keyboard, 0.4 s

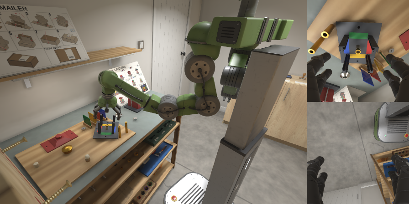R 635 545 1116, 0 100 0, -76 0 -65, 126, tips 18 -74 147, 18 74 147, -18 74 147, -18 -74 147. L -245 497 744, -18 95 24, -98 -15 -16, 108, tips 19 63 147, 18 -62 147, -18 -63 147, -18 63 147. Base. Camera 635, 1 48 88, 100 -3 0

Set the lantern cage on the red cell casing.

L> a7 f46 s2 k1 x8 thumb 0 -5 0 index 0 6 1 middle 0 7 1 ring 0 -8 1
